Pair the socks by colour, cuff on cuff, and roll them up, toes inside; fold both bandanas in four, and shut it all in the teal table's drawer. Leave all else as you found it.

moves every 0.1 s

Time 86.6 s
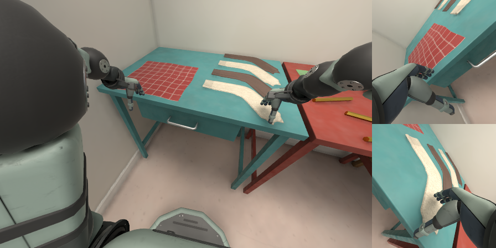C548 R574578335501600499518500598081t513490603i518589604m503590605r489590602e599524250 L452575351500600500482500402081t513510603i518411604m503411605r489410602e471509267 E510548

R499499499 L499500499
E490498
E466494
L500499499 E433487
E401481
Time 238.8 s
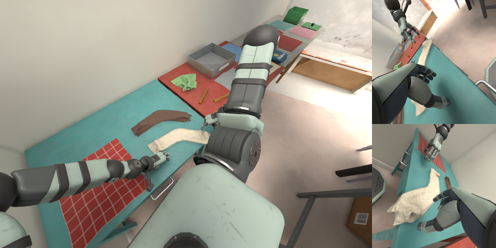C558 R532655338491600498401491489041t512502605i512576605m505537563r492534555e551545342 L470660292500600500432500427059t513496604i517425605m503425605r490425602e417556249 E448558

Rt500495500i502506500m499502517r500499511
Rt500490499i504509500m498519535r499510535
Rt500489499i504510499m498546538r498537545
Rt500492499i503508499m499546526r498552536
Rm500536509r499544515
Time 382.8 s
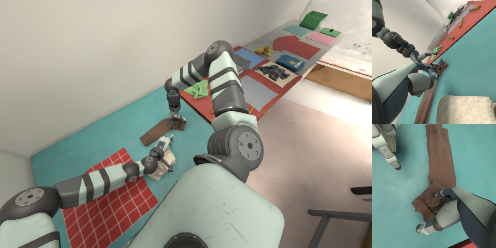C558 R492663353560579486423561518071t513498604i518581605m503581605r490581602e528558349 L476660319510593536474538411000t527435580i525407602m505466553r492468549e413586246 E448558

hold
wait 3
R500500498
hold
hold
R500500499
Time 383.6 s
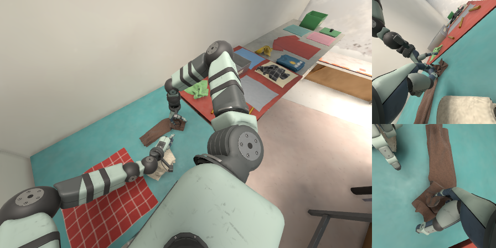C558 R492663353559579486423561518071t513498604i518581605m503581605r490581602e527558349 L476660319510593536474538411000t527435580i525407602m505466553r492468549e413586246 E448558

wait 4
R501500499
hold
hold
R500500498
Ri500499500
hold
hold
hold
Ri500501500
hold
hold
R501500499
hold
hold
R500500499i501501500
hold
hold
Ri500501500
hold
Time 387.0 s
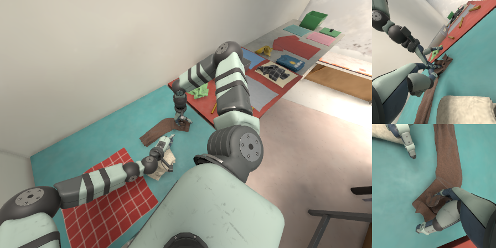C558 R500664351559579486423561518071t513498604i518581606m503581605r490581602e535558349 L476660319510593536474538411000t527435580i525407602m505466553r492468549e413586246 E448558

R510500497i499501499
R510500496
R507499497
R503499498501500499500i500501500
R501500499
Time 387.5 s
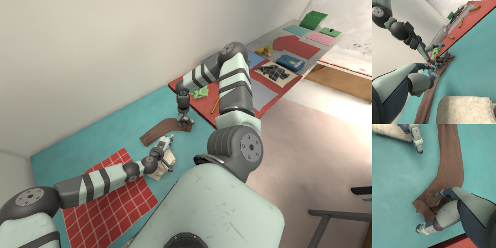C558 R504664350559579486423561518071t513498604i517581605m503581605r490581602e539559349 L475660319510593536474538411000t527435580i525407602m505466553r492468549e413586246 E448558

Rm500499500
hold
hold
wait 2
R500497499500500502500
R500495499501500505500i501500501
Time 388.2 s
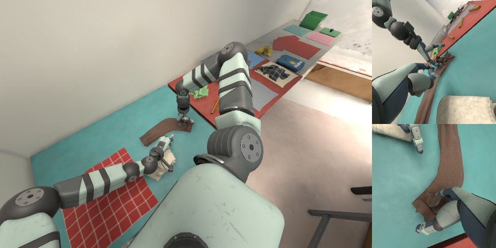C558 R504663350559580486422560518071t513498604i517581605m503580605r490581602e540559349 L476660319510593536474538411000t527435580i525407602m505466553r492468549e413586246 E448558

R500494499501500506500
R500493500501500506500
R500493499502500505500i500499500
R500494499502500506500
R501494499502500509500
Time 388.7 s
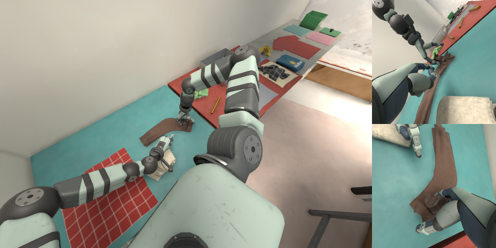C558 R503661351549586489416550519070t513498604i518580606m503580605r490581602e550560346 L475660319510593536474538411000t527435580i525407602m505466553r492468549e413586246 E448558

R504494499503501513500
R505495499504501515500
R504496497503500515500e551561470
R503496496503499514500e539560466
R504496497503500513500
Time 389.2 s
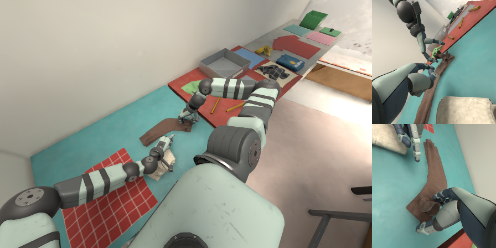C558 R503659351527596493406528521070t513498604i518580606m503580605r490581602e575585333 L475660319510593536474538411000t527435580i525407602m505466553r492468549e412586246 E448558

R503497498502500508500
hold
hold
R500500500500501500500
R500499499
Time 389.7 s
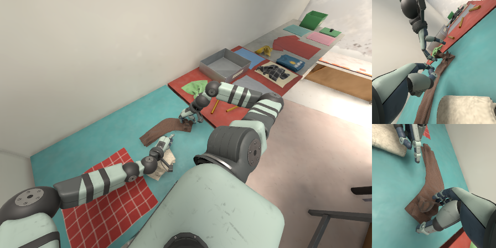C558 R504658351517598496404518522070t513498604i518580606m503580605r490581602e580592327 L475660319510593536474538411000t527435580i525407602m505466553r492468549e413586246 E448558

hold
hold
R502502498502500507500
R505504498504500514500
R508505497504500517500
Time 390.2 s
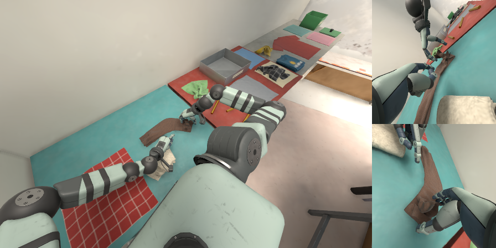C558 R504659350507600498403507523070t513498604i518580606m503580605r490581602e584598319 L475660319510593536474538411000t527435580i525407602m505466553r492468549e413586246 E448558

R507505497504499517500
R506506498505500516500
R505506499505500516500
R502506499504500514500e506507477
R500505500503500512500e505500488
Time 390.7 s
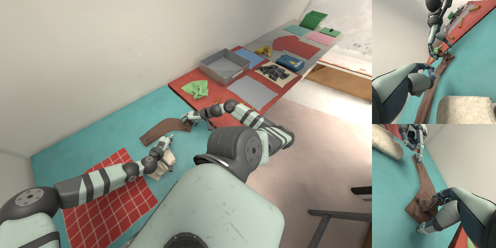C558 R505662351477597506405476522070t513498604i518580606m503580605r490581602e589608300 L475660319510593536474538411000t527435580i525407602m505466553r492468549e412586246 E448558

R498505499503500511500e504498493
R497505499503500510500e502499496
R495503500501500506500e500498502
R492500501500500502500e498498508
R490498501e497500509
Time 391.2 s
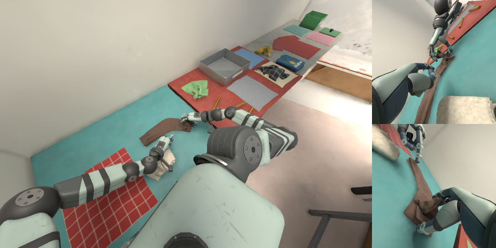C558 R502664351463593509410462521070t513498604i518580606m503580605r490581602e590607300 L475660319510593537474538411000t527435580i525407602m505466553r492468549e412586246 E448558

R490499501e496502508
R494499500
hold
hold
hold
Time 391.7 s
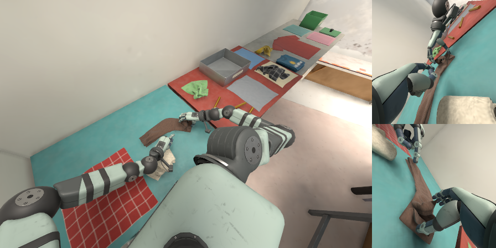C558 R500664352463593509410462521070t513498604i518580606m503580605r490581602e589608302 L475660319510593536474538411000t527435580i525407602m505466553r492468549e412586246 E448558

hold
hold
hold
R498496499500500498500t500501500i500501500m500499500
R496494500500500496500t500505500i500497500m500496500r500497500
R494493500499500496500t500508500i500494500m500492500r500493500
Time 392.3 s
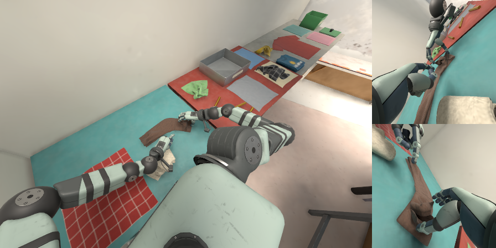C558 R499663352466594508409465521068t513499604i518580606m503579605r490580602e589607303 L475660319510593536474538411000t527435580i525407602m505466553r492468549e412586246 E448558

R494493501499500496500t500510500i500490500m500490500r500490500
R493494501499500494500t500511500i500490500m500489500r500489500
R492496500498500493500t500505500i500491500m500495500r500496500
R491497500498500494500t500504500i500497500m500496500r500496500
R491497501498500494500t499500500m500499500r500496500
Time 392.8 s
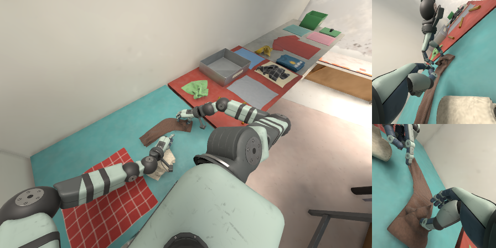C558 R495661353477597505405477522044t513511605i518568606m503567605r490569603e587603311 L475660319510593536474538411000t527435580i525407602m505466553r492468549e413586246 E448558

R491501500499500493500t500505500i500499500m500498500r500493500
R492505500499500493500t499500500i500498500r500499500
R492506501498500494500t500501500i500499500r500499500
R493506501499500494500t500506499i500496499m500497499r500497500
R496503500500500496500t500501500i500499500m500499500r500501500
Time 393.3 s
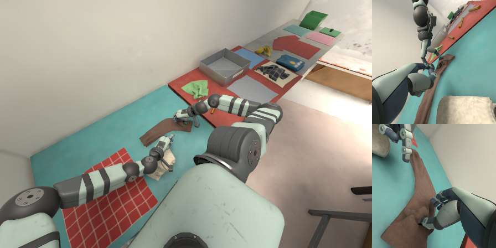C558 R491664354489599503403489522038t513514604i518565605m503565605r490564603e581599322 L475660319510593536474538411000t527435580i525407602m505466553r492468549e413586246 E448558

Rm500501500
Ri500501500
Rm500501500
hold
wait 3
Re499494504
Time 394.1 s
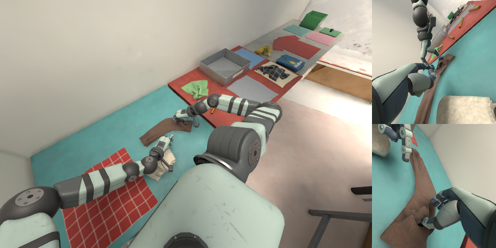C558 R491664354490599503403489522040t512513605i518565605m503566605r490566603e581599322 L475660319510593536474538411000t527435580i525407602m505466553r492468549e413586246 E448558

Re499484509
R500499499e499478512
Re497477513
R499499499499500498500t500497500i500503500m500502500r500503500e492477516
R498498498498500492500t500494500i500506500m500506500r500506500e482471524
